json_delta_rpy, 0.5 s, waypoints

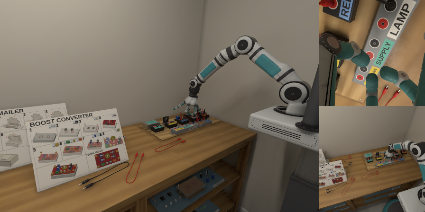R 683 76 134, 15 1 -99, -82 56 -12, 22, tips 0 -18 131, 109 -35 133, 11 15 131, -11 15 131, -113 -37 129. Base. Camera -198 1065 570, 75 -59 -28, -61 -79 4

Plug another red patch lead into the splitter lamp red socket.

{"arm": {"position": {"x": -91.1, "y": 167.7, "z": -75.0}, "rotation": {"roll": -1.8, "pitch": 3.2, "yaw": 28.8}, "grip": 0.15, "thumb": {"thumb_x": 0.0, "thumb_y": -2.0, "thumb_z": 1.3}, "index": {"index_x": 3.5, "index_y": -1.1, "index_z": -3.5}, "middle": {"middle_x": 0.6, "middle_y": 0.7, "middle_z": 1.1}, "ring": {"ring_x": -0.3, "ring_y": 0.6, "ring_z": 1.1}, "little": {"little_x": -0.6, "little_y": -0.1, "little_z": -0.6}}}
